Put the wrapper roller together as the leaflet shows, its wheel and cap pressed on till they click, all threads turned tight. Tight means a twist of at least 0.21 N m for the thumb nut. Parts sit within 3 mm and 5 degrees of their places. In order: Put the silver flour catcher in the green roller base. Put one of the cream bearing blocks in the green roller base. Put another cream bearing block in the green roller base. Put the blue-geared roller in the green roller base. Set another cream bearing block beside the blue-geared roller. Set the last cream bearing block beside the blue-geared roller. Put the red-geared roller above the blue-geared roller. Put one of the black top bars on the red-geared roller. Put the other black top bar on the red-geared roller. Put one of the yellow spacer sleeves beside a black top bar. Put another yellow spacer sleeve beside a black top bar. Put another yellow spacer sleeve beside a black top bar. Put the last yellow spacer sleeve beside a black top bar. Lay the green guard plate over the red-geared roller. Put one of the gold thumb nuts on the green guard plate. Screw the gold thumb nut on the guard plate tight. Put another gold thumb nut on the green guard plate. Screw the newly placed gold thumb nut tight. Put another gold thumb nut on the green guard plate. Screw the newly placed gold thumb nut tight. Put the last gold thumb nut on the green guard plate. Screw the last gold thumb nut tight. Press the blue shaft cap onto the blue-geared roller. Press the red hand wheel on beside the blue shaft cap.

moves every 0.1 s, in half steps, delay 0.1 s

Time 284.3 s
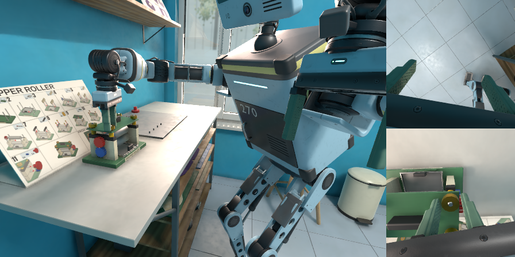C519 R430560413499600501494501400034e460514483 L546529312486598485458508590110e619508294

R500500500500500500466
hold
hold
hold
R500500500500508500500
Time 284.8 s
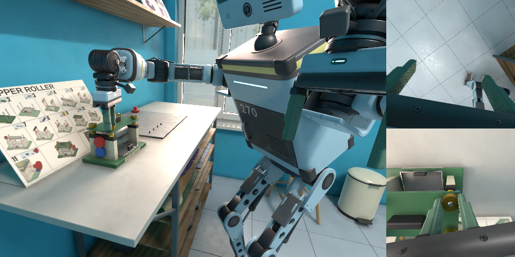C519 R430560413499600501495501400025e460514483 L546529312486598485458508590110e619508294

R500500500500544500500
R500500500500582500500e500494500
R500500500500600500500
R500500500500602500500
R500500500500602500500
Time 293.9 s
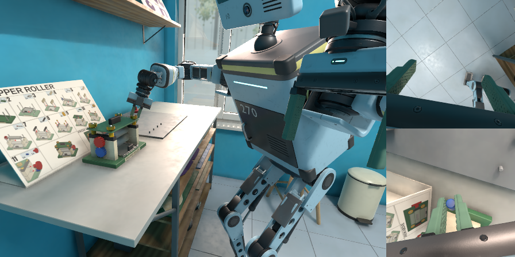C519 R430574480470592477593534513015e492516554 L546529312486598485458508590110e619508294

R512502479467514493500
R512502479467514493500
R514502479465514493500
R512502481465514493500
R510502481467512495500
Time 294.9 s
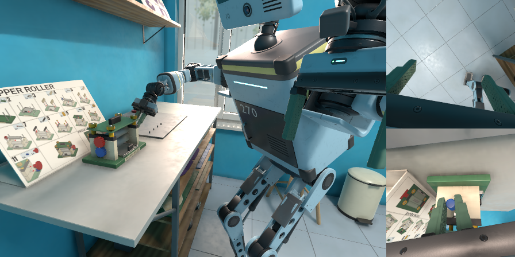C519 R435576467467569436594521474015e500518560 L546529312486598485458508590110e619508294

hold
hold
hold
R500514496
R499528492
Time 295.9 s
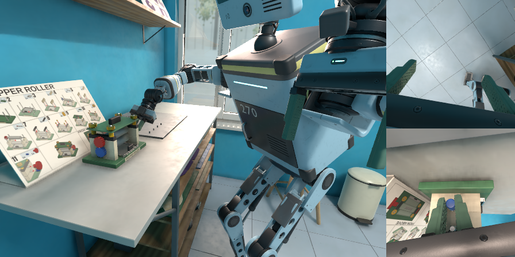C519 R434583462467569436594521474015e494519556 L546529312486598485458508590110e619508294

R499502492
R497500492
R497500492
hold
R500500498
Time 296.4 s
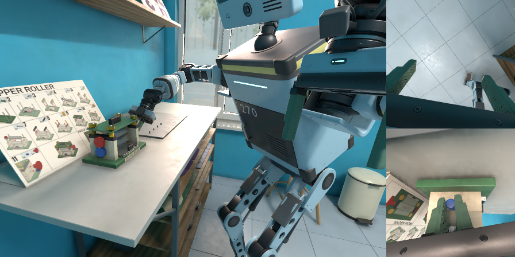C519 R434582459467569436594521474015e492519554 L546529312486598485458508590110e619508294

hold
hold
R499500494
R499500488
R497500486
R496500484
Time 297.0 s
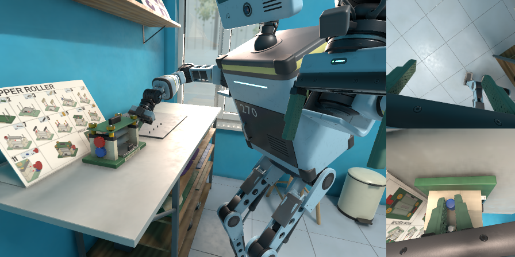C519 R433582458467569436594521474015e491519554 L546529312486598485458508590110e619508294

R496500484500500500500
R494500478
R494500474
R493498471
R493498469
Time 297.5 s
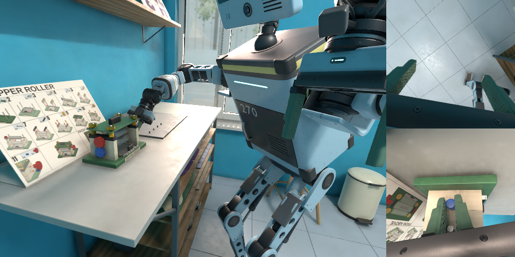C519 R433582457467570437594521474015e490519553 L546529313486598484458508590110e619508294

R491500467
hold
hold
hold
R494500476
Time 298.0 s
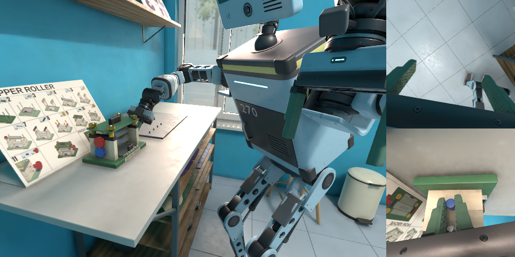C519 R433582457467571438594521474015e489519552 L547529313486598484458508590110e619508294

R497498486
R499498492
R500500500
R502500504
R503500508
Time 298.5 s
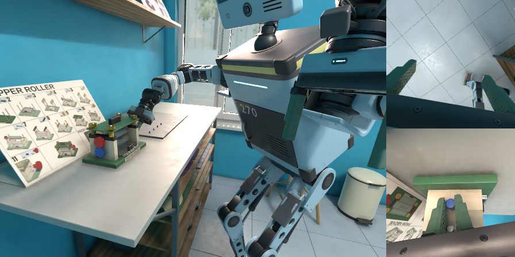C519 R433582457467570437594521474015e490519553 L546529312486598485458508590110e619508294

hold
hold
R500500500
R500500498500500500512
hold
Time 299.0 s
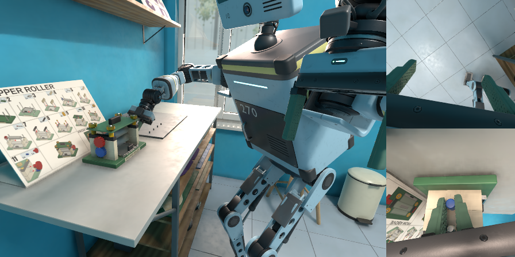C519 R433582458467569436594521474015e491519553 L546529312486598485458508590110e619508294

R500498498
hold
R500496502
R508482519
R515462535
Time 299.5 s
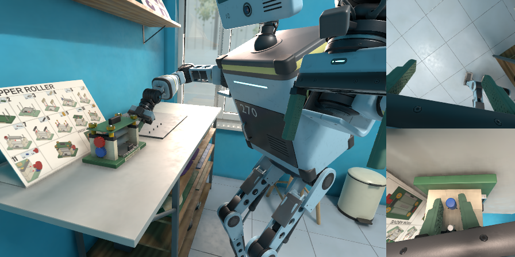C519 R433582458467569436594521474027e491519553 L546529312486598485458508590110e619508294

R520436542
R518416540
R510410539
R502418540504500498500
R495448555515500493500
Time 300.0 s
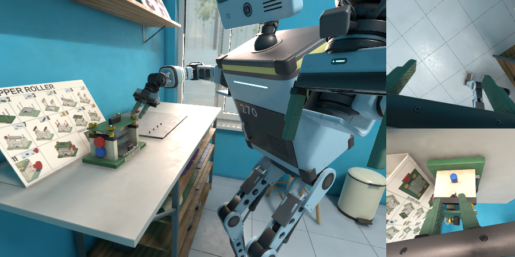C519 R437562469467570436594521474027e504516562 L546529312486598485458508590110e619508294

R487482574527500487500
R482502586531500485500
R481512592533500483500
R481514594535500483500
R481514594535500485500
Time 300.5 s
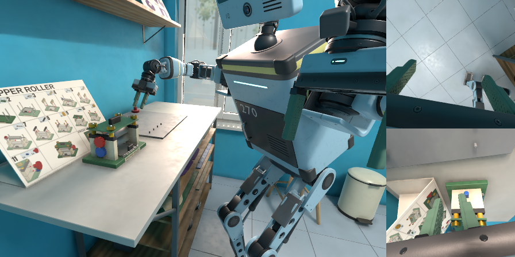C519 R434559491477587456597515479027e506515563 L546529312486598485458508590110e619508294

R479514594535502485500
R479514596535502483500
R479514596535500483500
R479512594535500485500
R482512584533500487500
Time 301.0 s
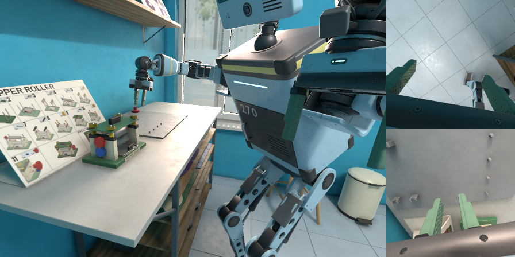C519 R429562517492599486598505482027e502515561 L546529312486598485458508590110e619508294

R487510570527500489500
R492506541515502493500
R495502515506502497500
hold
hold
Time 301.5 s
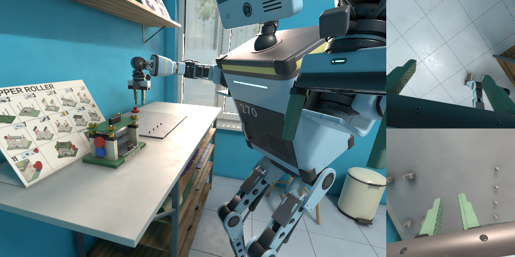C519 R427563529500600501598500482027e498515558 L546529312486598485458508590110e619508294

hold
hold
hold
R500502498
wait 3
B499499501
B497495502
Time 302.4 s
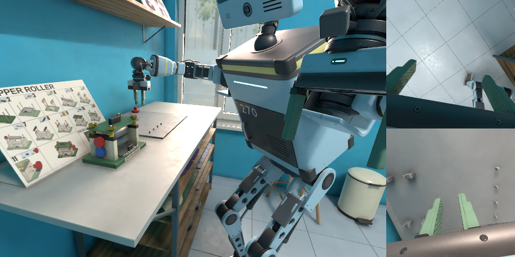C519 R427563529500600501598501482027e497515558 L546529312486598485458508590110e619508294

B493490505
B490485508
B486480511
B483475513
B481472515
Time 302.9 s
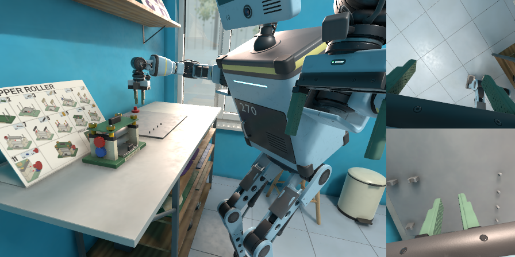C519 R426563533500600501599501484027e496515563 L551529320487598484455508589110e623508302

B480469516
B478466518
B476465519
B475464520
B476463519
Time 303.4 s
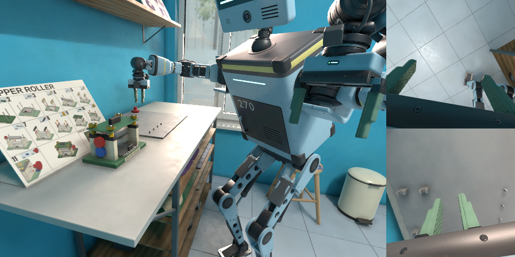C519 R423563544500600501600501491027e491515578 L562529340488598483449508586110e635508326

B476463519
B477465519
B478467518
B480470516
B482474514
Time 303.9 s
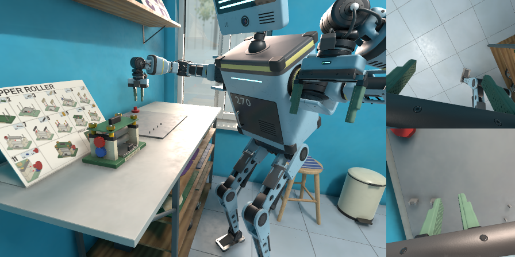C519 R419563556499600501600501498027e484515594 L573529361489598482443508582110e646508353

B484477512
B487481510
B491486508
B494491505
hold
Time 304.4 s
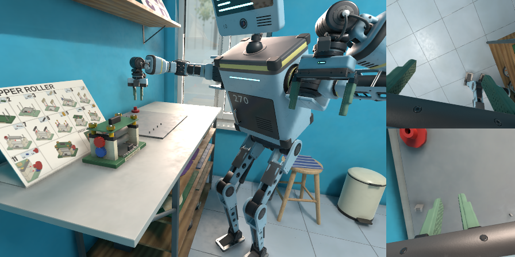C519 R416563562499600501600501502027e480515604 L578529374490598482440508580110e652508370

hold
hold
hold
hold
hold
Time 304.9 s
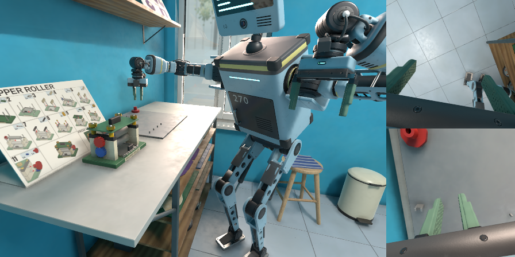C519 R416563561499600501600501502027e479515604 L578529374490598482440508580110e653508371

hold
hold
R492504521514498501508
R482506540528496503516
R476508548533494505500
R477508550535494505508
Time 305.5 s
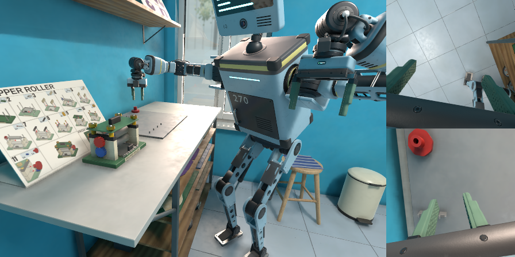C519 R415564566498599511600501504043e478515603 L578529374490598482440508580110e653508371

R479508550536494503500
R478506548536494503508
R477506550535494505500
R476506548535494505508
R476504548535494505500
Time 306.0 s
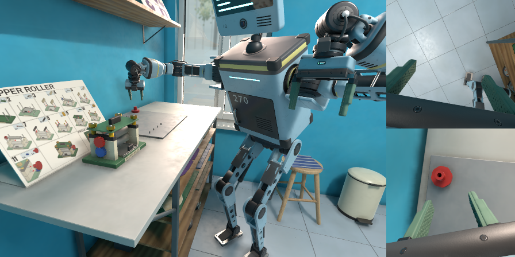C519 R408566580494590542599502510059e475516600 L578529374490598482440508580110e653508371

R476504548535494505507
R478504548535494505500
R480502542532496503500
R486500525520498502500
R495500509506498501500
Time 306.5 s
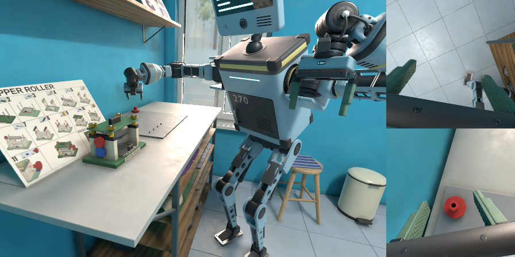C519 R403567593489572568599500516074e472518597 L578529374490598482440508580110e653508371

hold
hold
R502526500
R502552500
R502570500500500498500
